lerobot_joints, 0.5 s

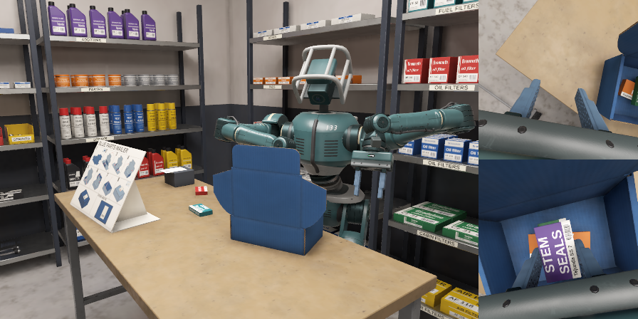R joints 100 13 -99 88 -97 80 77, 517 -2 894, 30 -1 -95, -2 -100 1, 49. L joints 130 60 -120 114 -90 72 51, 487 279 980, 42 1 -91, -1 -100 -2, 55. Torso joints 297. Base. Camera 1593 477 1303, -85 -48 -20, -49 87 -1
{"right_j1.pos": 100.0, "right_j2.pos": 13.1, "right_j3.pos": -99.1, "right_j4.pos": 88.2, "right_j5.pos": -97.3, "right_j6.pos": 79.8, "right_j7.pos": 77.4, "right_grip.pos": 44, "left_j1.pos": 130.4, "left_j2.pos": 59.8, "left_j3.pos": -120.3, "left_j4.pos": 114.0, "left_j5.pos": -90.0, "left_j6.pos": 72.2, "left_j7.pos": 51.1, "left_grip.pos": 50, "t1.pos": 297.0, "forward.pos": 0.0, "left.pos": 0.0, "turn_left.pos": 0.0}

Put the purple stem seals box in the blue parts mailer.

{"right_j1.pos": 95.6, "right_j2.pos": 11.6, "right_j3.pos": -101.7, "right_j4.pos": 86.3, "right_j5.pos": -101.6, "right_j6.pos": 75.8, "right_j7.pos": 78.6, "right_grip.pos": 40, "left_j1.pos": 130.3, "left_j2.pos": 59.8, "left_j3.pos": -120.3, "left_j4.pos": 113.9, "left_j5.pos": -90.0, "left_j6.pos": 72.1, "left_j7.pos": 51.0, "left_grip.pos": 50, "t1.pos": 297.1, "forward.pos": 0.1, "left.pos": -0.1, "turn_left.pos": 0.0}
